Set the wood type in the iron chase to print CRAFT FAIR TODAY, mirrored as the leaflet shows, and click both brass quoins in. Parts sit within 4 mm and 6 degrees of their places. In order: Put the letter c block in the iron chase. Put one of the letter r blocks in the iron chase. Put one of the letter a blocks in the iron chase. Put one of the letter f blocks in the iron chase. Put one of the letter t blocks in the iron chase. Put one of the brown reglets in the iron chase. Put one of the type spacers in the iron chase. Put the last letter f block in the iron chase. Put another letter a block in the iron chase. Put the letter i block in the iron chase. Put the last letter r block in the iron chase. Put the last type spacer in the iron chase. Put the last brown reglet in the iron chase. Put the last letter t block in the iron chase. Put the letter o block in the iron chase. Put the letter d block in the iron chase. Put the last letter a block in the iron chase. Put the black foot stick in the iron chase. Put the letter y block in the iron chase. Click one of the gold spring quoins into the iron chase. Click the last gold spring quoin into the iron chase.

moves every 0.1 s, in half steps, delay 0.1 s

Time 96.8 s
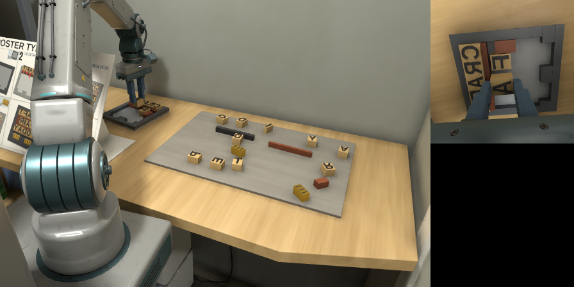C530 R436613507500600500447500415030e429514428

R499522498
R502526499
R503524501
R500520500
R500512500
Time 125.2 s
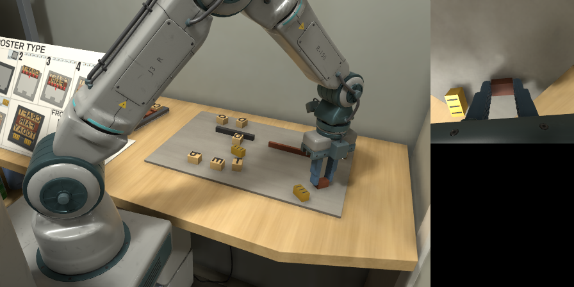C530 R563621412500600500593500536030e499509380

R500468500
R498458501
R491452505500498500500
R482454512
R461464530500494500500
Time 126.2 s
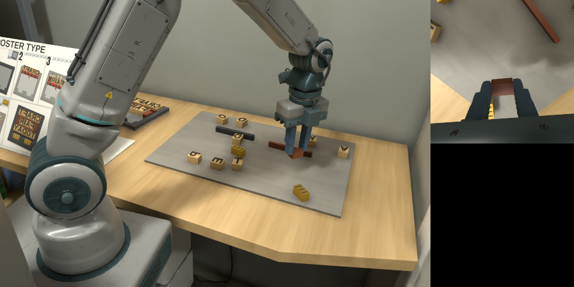C530 R545607424500600500590500544030e485499381

R393500580500486500500
R391500580500486500500
R389500581501486502500
R391500580501486502500
R391500580501486502500
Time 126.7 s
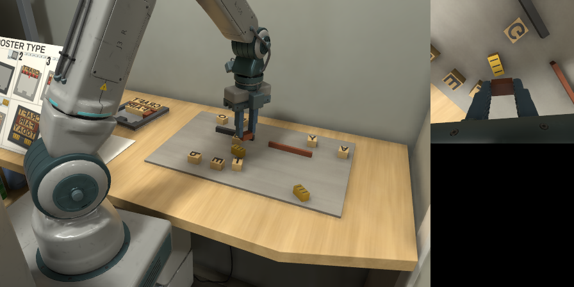C530 R517607445500600500584500555030e474496388

R391500580500486500500
R392500582500486500500
R394500581500486500500
R393500580500484500500
R391500581501484502500
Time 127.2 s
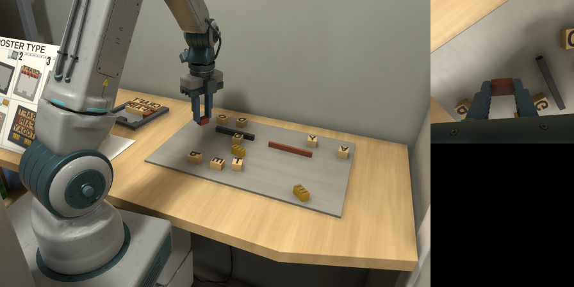C530 R488607466500600499576500565030e467497397

R389500581501486502500
R391500581502486499500
R391502581502486499500
R391506581500486500500
R392512582501486502500
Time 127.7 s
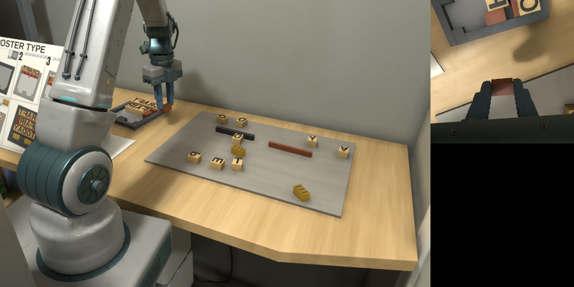C530 R459607486501600500567500575030e460502411

R394516581501486502500e474548570
R396518578502486499500
R401520573502486499500
R416520560500488500500
R439516546501492502500
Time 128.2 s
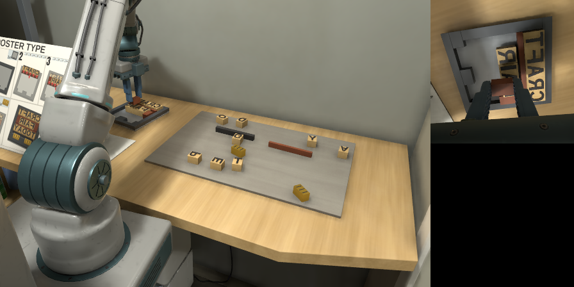C530 R431611506500600500557500582030e451514429

R465512528
R482508514503498501500
hold
R500500500
hold
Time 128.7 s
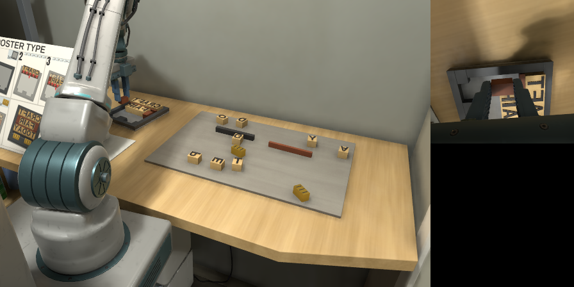C530 R422614513500600500553500585030e447521435

hold
R500504500
R500510500
R499516498
R501516497
R504510498
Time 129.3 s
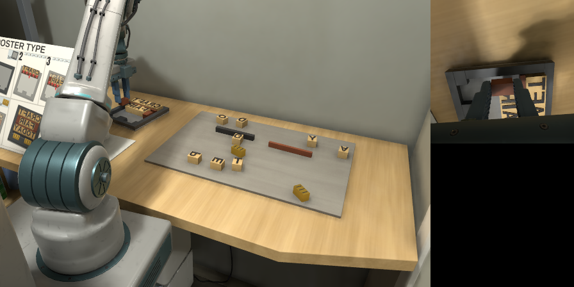C530 R422616513500600500554500584030e447521435

R504504498
R502504499
R502508499
R500512500
R500514500
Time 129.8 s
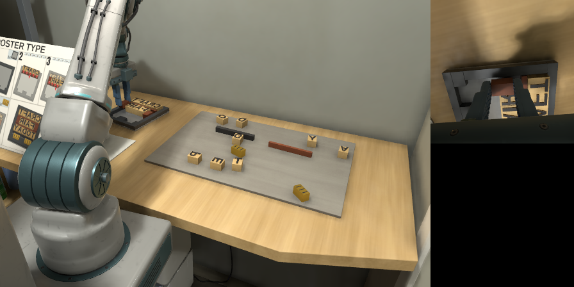C530 R423618513500600500553500585030e447522436

R500512500
R500510500
R500506500
hold
hold
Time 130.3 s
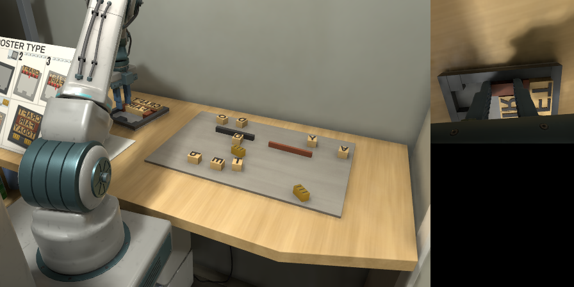C530 R423621513500600500553500584030e447523437

R500500500500500500510
R500500500500500500504
hold
hold
R500498500
R500492500
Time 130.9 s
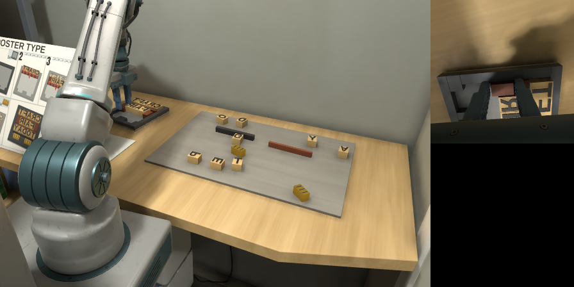C530 R423621513500600500553500584034e447523437

R500484500
R500474500
R502464499500500500484
R509458495
R518460491
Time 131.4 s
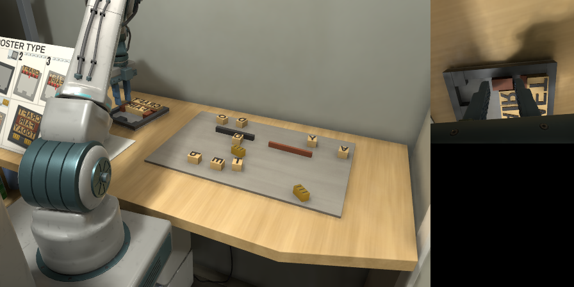C530 R423616513500600500553500585032e447521435

R539468479
R562480467500498500500
R587490456
R602496448497498499500
R609500445497498499500
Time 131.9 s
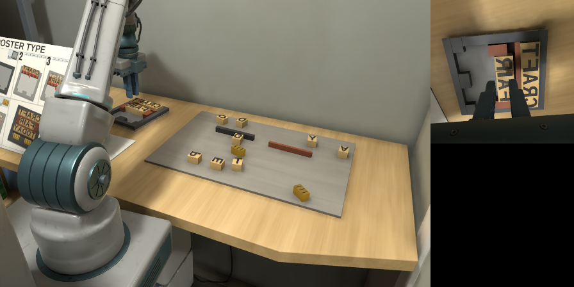C530 R435609506500600501553499585018e453513427

R612500443
R614500442500498500500
R612500443
R612500443500498500500
R612500443500498500500
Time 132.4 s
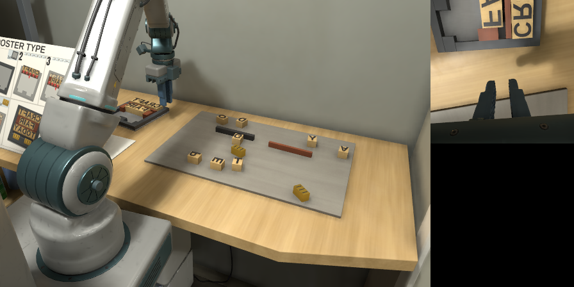C530 R464609492500600500551500586018e465506415

R614498442498498501500
R612500443498498501500
R612500443500498500500e545498460
R612500443499498498500
R614498442499498498500
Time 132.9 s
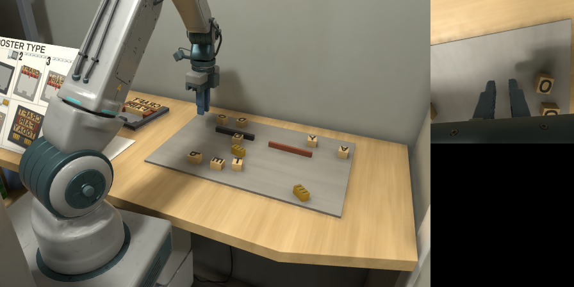C530 R494609478499600500549500587018e476504404

R613500444500498500500
R612502443500498500500
R612504443500498500500
R612506443500498500500
R612510443500498500500
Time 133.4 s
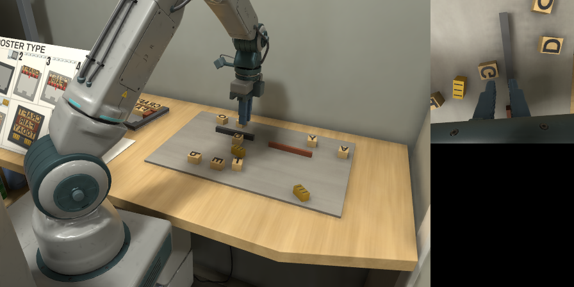C530 R524609463500600500548500588018e487505396

R609512445499498498500
R600512449499498498500
R582512459
R565510468500498500500
R540508481
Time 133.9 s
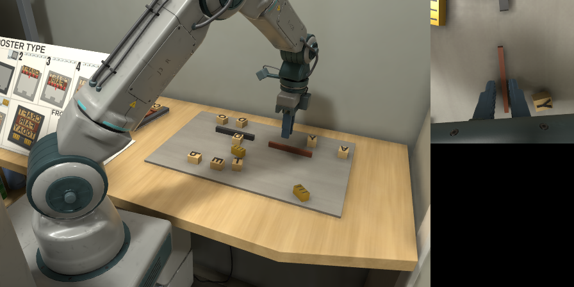C530 R550612450500600500546500589018e499512391

R519504490
hold
hold
hold
R501512502
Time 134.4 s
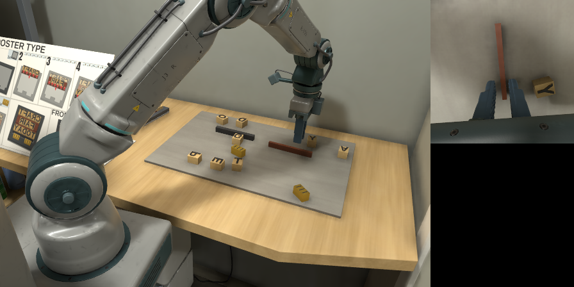C530 R556613447500600500546500589018e502514390

R501524502
R501532502
R500532500
R500528500
R500520500500502500495
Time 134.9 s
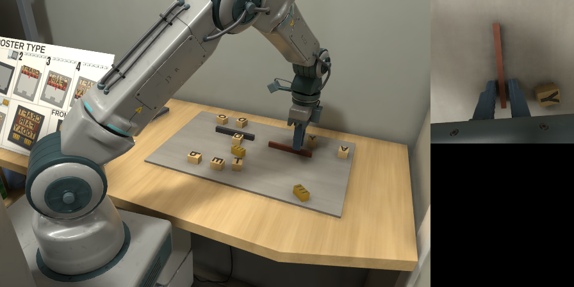C530 R556620447500600500545500589018e504516391

R500512500
hold
hold
R500500500500500500495
hold
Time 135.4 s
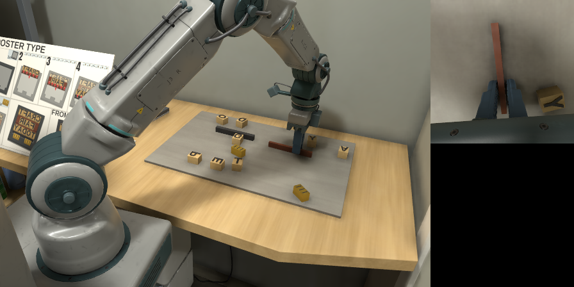C530 R556622447500600500546500589007e505517392

R500500500500500500497
hold
hold
R500492500
R500480500
R500466500
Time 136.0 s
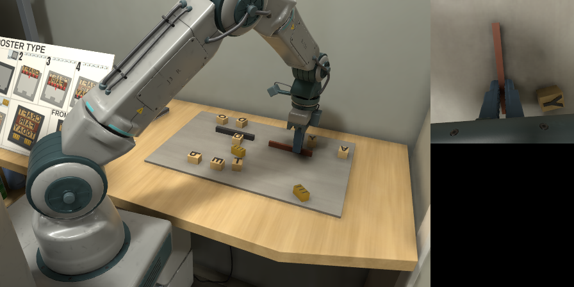C530 R556621447500600500546500589007e504517391

R498456501
R490450503
R480450509
R456460519
R432474529499500498500
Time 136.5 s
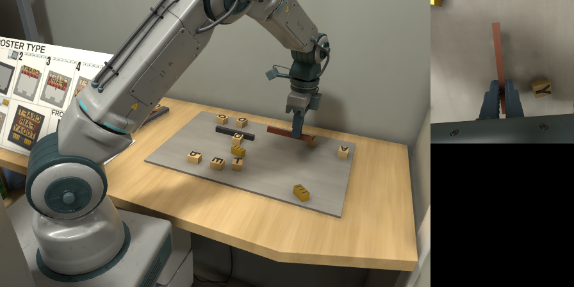C530 R553609449500600500546500589007e500513390

R406486541499502498500
R389494547
R379500553500502500500
R376502552499504498500
R374500553
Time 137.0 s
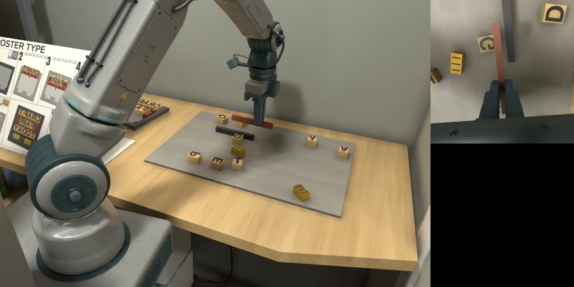C530 R526607460501600500548500588007e488505393

R377498554499502498500
R377500554
R376500552500502500500e462496527
R374500553498504501500
R376500552497504499500
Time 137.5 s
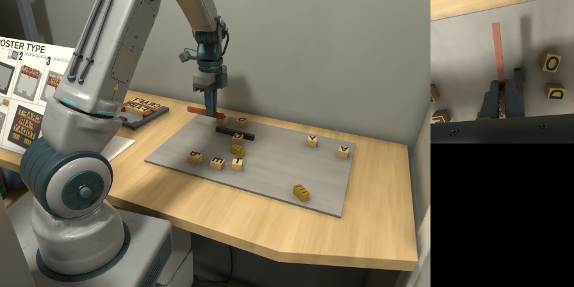C530 R494607473503600499550500587007e475501400

R375504555499502498500
R377506554
R377510554500502500500
R377516554
R380520552499502498500
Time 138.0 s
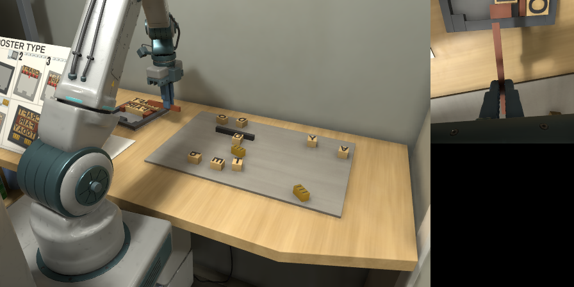C530 R461608487504600497552501586007e464503411

R388520548
R406520541502502499500
R430518530502502499500
R459514517
R480508509
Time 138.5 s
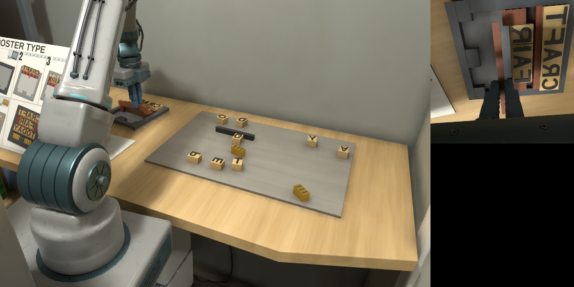C530 R437614497505600497553500585007e454510424

R493504504
hold
hold
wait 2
R502508499
R502516499
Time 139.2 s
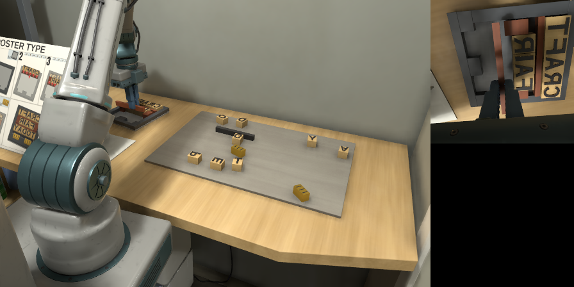C530 R435615498505600497553500585007e452511425

R500520500
R499518503
R499512503
R497504504
R496500502
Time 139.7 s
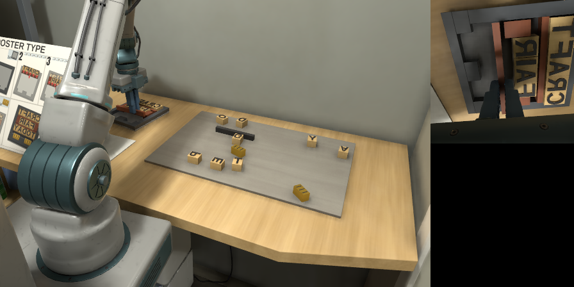C530 R435619498505600497553500585007e452513427

R496502502
R498506501
R498508501
R497510499501500502500
R499512498503500505500
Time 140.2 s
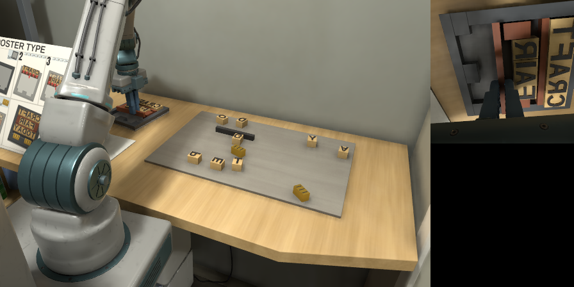C530 R435620498505600497553500585007e452513428

R500512500504500507500
R502510499504500507500
hold
hold
hold
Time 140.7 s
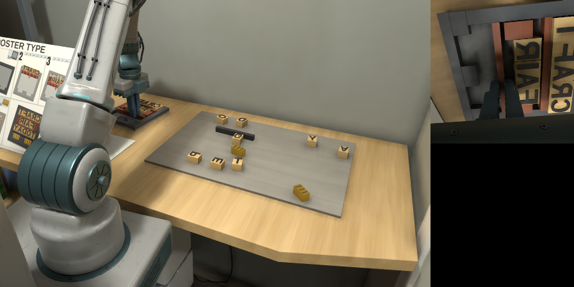C530 R435622498500600500553500585007e455514427

R500500500500500500505
hold
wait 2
R500498500
R500492500
R500484500
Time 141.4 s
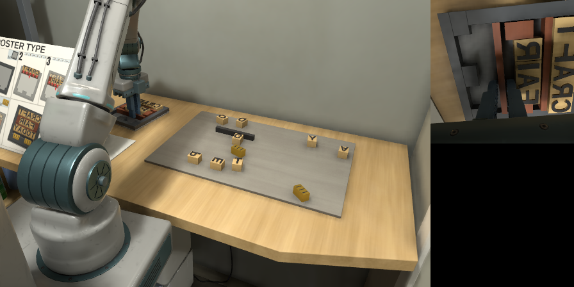C530 R435622498500600500553500585012e455513427

R496484500
R488488499500500500488
R478494496
R473498492
R475506495
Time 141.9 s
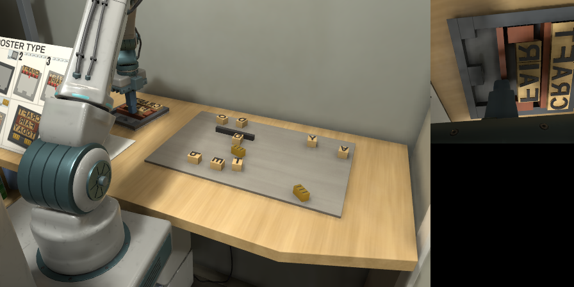C530 R433619497500600500553500585000e453512426

R482510500
R492516502
R498518501
R500518500
R501512502
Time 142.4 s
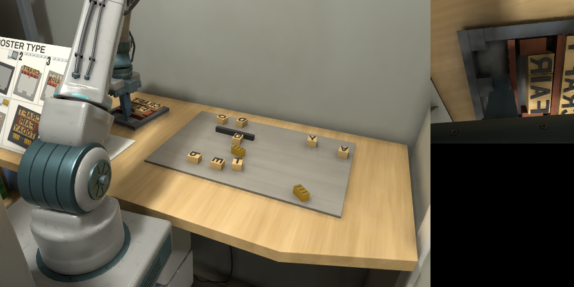C530 R429622497500600500553500585000e452513427

R504506507
R508500511
R510500515
R510500515
R509500513
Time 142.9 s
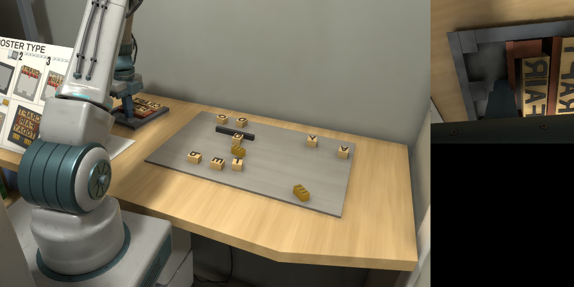C530 R430623499500600500553500585000e452515429

R507500510
R506500506
hold
hold
hold
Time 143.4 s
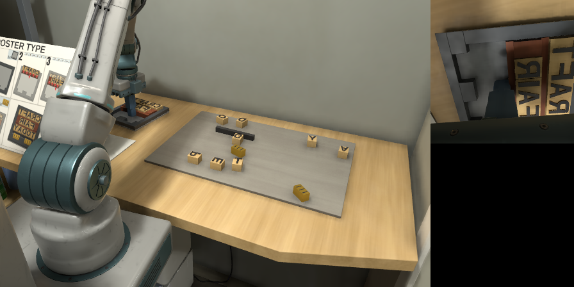C530 R431623501500600499553500585000e453516430

R501500502
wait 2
R499498498
R498494496
R498488496
R498482496
R499470498
R502458499500500500539
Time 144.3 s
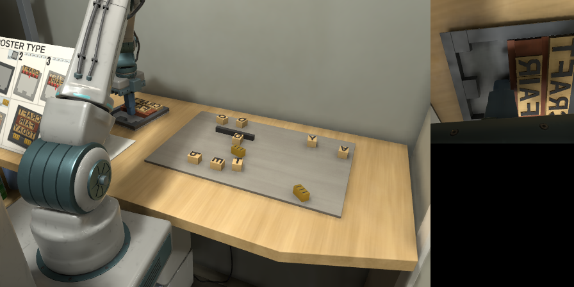C530 R431621501500600500553500585000e453515429

R506452494
R515454485500498500500
R531464470500496500500
R553474454500494500500
R574488436500492500500
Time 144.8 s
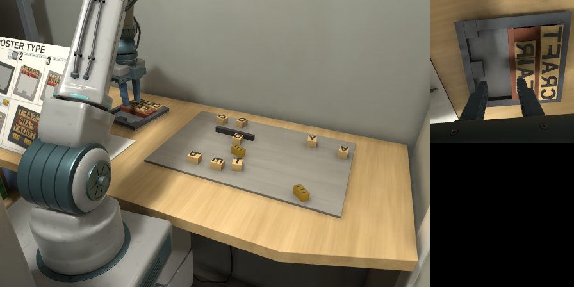C530 R434610498500600500552500585039e454509422

R586496423500490500500
R592500417500490500500
R595500415498490501500
R597500414498490501500e532472433
R596500413500490500500
